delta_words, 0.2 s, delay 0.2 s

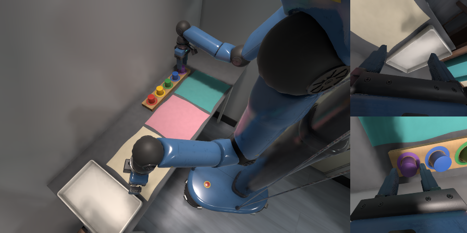R 37 672 842, 0 100 0, -58 0 -82, 48. L -140 589 155, -33 95 0, -2 0 -100, 94. Base. Camera 748, -1 83 56, 100 1 0

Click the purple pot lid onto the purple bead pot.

R down 11 tipaway 0 L right 0 B500500500
